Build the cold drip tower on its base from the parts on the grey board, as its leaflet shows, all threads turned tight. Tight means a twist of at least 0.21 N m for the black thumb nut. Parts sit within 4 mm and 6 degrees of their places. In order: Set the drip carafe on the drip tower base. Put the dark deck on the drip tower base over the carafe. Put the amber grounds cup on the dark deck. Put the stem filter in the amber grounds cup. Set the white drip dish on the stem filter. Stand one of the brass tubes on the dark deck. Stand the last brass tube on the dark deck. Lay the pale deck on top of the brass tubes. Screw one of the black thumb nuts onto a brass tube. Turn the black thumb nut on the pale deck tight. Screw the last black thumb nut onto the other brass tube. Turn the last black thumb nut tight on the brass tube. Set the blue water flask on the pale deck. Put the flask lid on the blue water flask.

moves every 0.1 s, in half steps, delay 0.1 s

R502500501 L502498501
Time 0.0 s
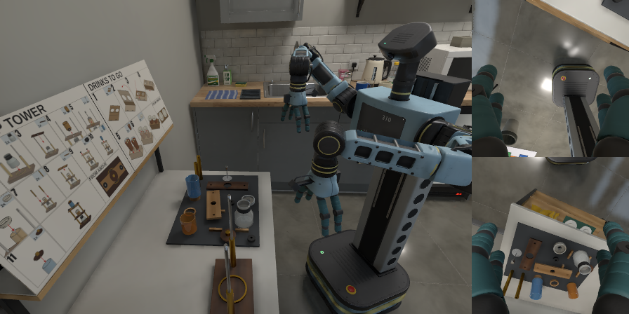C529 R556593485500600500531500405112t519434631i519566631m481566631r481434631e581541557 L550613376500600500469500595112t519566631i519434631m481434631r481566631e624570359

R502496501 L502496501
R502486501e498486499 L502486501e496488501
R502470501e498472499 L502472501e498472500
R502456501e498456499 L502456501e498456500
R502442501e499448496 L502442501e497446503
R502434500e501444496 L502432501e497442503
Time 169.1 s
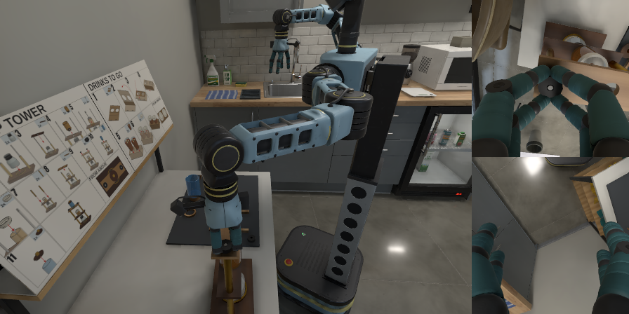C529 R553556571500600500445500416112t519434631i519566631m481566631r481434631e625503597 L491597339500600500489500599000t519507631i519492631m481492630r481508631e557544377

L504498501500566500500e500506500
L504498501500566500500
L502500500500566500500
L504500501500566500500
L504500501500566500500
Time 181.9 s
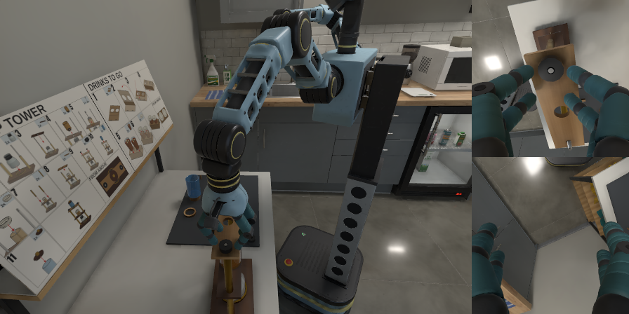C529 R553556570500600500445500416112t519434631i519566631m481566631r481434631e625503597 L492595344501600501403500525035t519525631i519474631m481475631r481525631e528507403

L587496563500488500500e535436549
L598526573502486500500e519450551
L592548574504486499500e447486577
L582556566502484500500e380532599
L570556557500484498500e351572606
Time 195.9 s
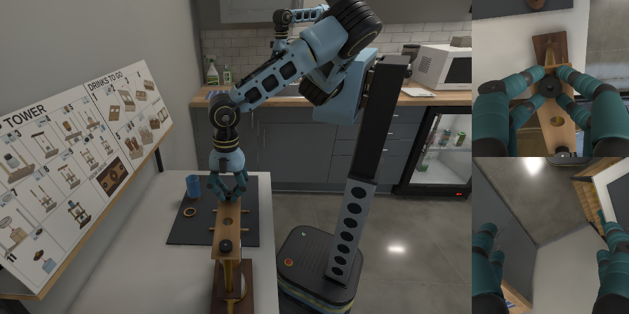C529 R553556571500600500445500416112t519434631i519566631m481566631r481434631e625503597 L492596379500600499600500493012t519514632i519486631m481486631r481514631e557504393

L504498499500348500500e498500500
L502500501500350500500e499500502
L502498501498350500500e496500501
L502498501498350500500e501502498
L502498501498348500500e498498500
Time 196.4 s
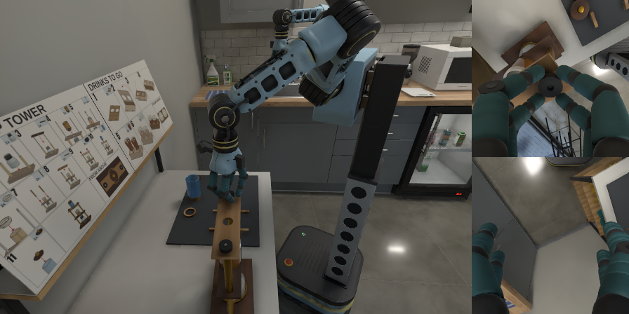C529 R553556571500600500445500416112t519434631i519566631m481566631r481434631e625503597 L492596379501600500550500587012t519514632i519486631m481486631r481514631e557504393

L504500499500348502500e498500500
L504498499500348502500e502500500
L504498499500348500500e502502500
L504498501500348500500e497496505
L504498501500350500500
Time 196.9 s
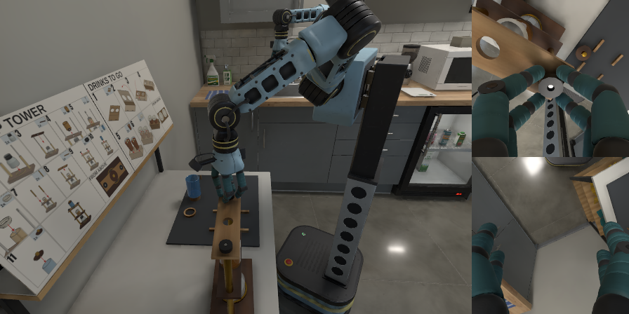C529 R553556571500600500445500416112t519434631i519566631m481566631r481434631e625503597 L492596379501600501443500582012t519514632i519486631m481486631r481514631e557504393

L502498501498384500500
L502498501498434500500
L502498501500474500500
hold
L504498499
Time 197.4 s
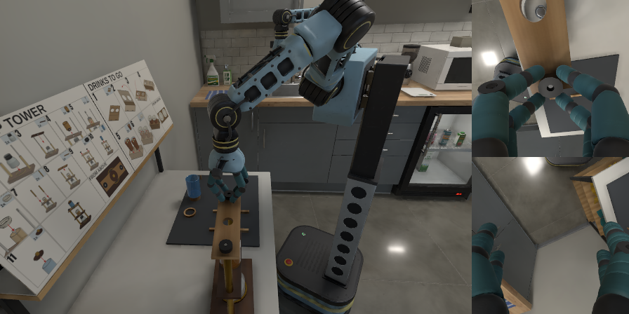C529 R553556571500600500445500416112t519434631i519566631m481566631r481434631e625503597 L492596379500600500403500523012t519514632i519486631m481486631r481514631e555501396

hold
L502498500500502500500t500497499i500503500m500503500r500497500
L502498501500508500500t500489495i500514494m500514494r500485494
L502498501500526500500t500496499i500504500m500504500r500496500
L504498501500566500500t500489496i500515493m500515493r500485493
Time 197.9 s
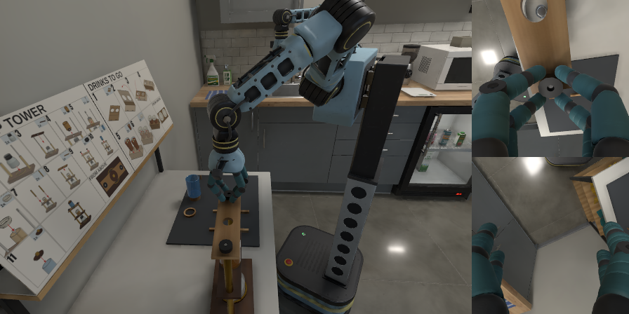C529 R553556571500600500445500416112t519434631i519566631m481566631r481434631e625503597 L492596379500600501403500524005t519511630i519489630m481489630r481511630e555501395

L504498499500608500500t500485493i500523487m500522487r500477487
L504500499500634500500t500483490i500526483m500525483r500474483
L502498501500644500500t500485492i500524485m500523486r500475485
L502496501500646502500t499491495i500518490m500516491r500481489
L502496501500646502500t499494498i500515493m500511495r500484492
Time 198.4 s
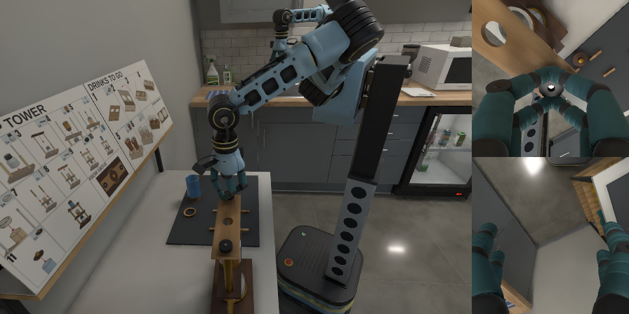C529 R553556570500600500445500416112t519434631i519566631m481566631r481434631e625503597 L492596379501600500444500583000t520502627i519496628m481499626r481505629e559507390

L502498501500646502500t499496499i500513493m500507497r500486492
L502500501500646500500t499499500i500509495m500503499r500489494
L504500501500646500500t499501501i500505497m500499501r500493497
L504500501500648500500t499503502i500503499m500498502r500496499
L504500501500648500500t499504502i500502500m500496503r500498500
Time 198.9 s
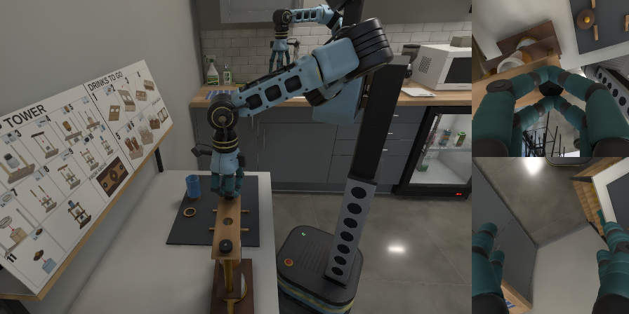C529 R553556571500600500445500416112t519434631i519566631m481566631r481434631e625503597 L492596379501600500547500588000t520501628i519495629m481500626r481506629e563515385

L504500501500648500500t499505502i500501500m500496503r500499500
L504500501500646500500i500501500m500495503
L504502501500646500500t499505502i500499500r500500499
L504502501500646500500m500495502r500501500
L504502501500646500500t499501501
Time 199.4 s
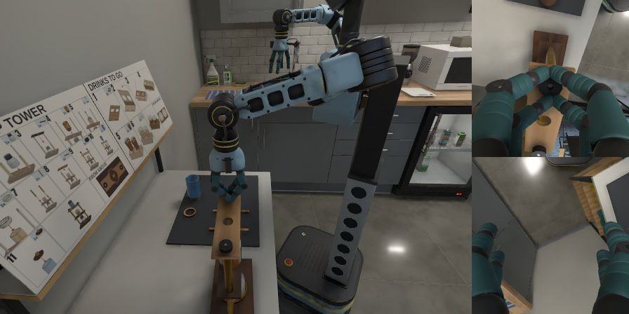C529 R553556571500600500445500416112t519434631i519566631m481566631r481434631e625503597 L492596379500600499600500500000t519506630i519493630m481498628r481507630e566521382

L502502501500646500500
L502502501500646498500i500501500
L502502501500648498500
L504502501500648498500m500495502
L504502501500648500500m500494503
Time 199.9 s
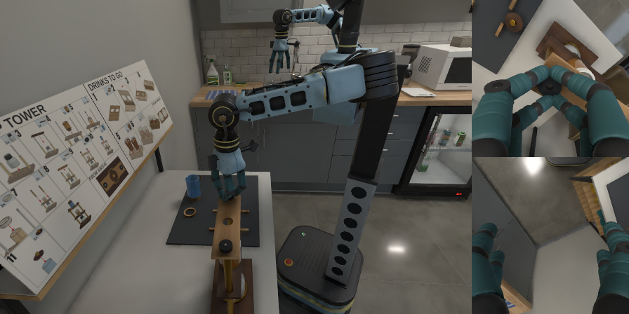C529 R553556571500600500445500416112t519434631i519566631m481566631r481434631e625503597 L492596379499600500546500411000t519507630i519492631m481498628r481508630e567526380

L504502501500646500500
L504502501500646500500
L504502501500646498500
L504502501500646498500
L504502501500632500500
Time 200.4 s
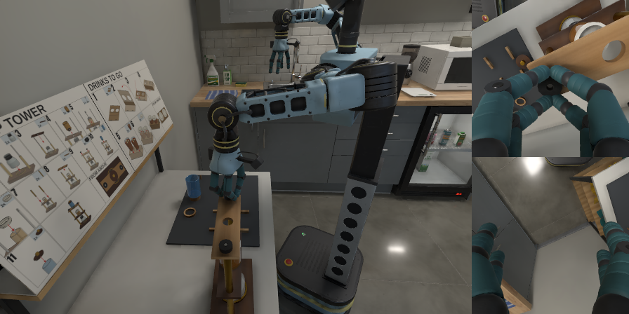C529 R553556571500600500445500416112t519434631i519566631m481566631r481434631e625503597 L491596379499600500443500418000t519507631i519492631m481497628r481508630e568530379

L504502501500590500500
hold
hold
L504502499
hold
